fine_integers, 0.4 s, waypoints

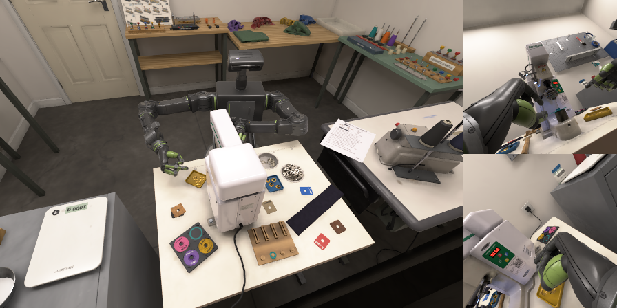R 584 -285 857, 34 92 -18, 94 -35 0, 0, tips 21 44 80, 17 48 125, 6 44 74, -10 40 66, -22 39 60. L 462 -98 840, 90 -34 -28, -31 -2 -95, 5, tips 15 -33 124, 15 -61 126, 6 -44 74, -10 -39 65, -21 -40 58. Base. Camera 1122 -171 1515, -68 8 -73, 8 100 4
58434,-28507,85695,-16170,-11248,-13493,0,2102,4430,8017,1745,4807,12459,598,4357,7445,-1009,4030,6634,-2243,3857,5963,46194,-9751,83950,-13102,16612,-13526,509,1474,-3250,12430,1542,-6095,12550,636,-4423,7358,-1000,-3942,6532,-2136,-4014,5820,0,0,0

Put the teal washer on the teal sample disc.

58414,-28535,85685,-16178,-11245,-13490,0,2055,4430,8045,1741,4800,12503,611,4326,7526,-1011,4030,6626,-2242,3858,5955,44794,-5550,86341,-15808,18330,-11543,468,1471,-3263,12429,1529,-6179,12562,600,-4326,7409,-1004,-3933,6540,-2066,-3920,6000,13,-4,0
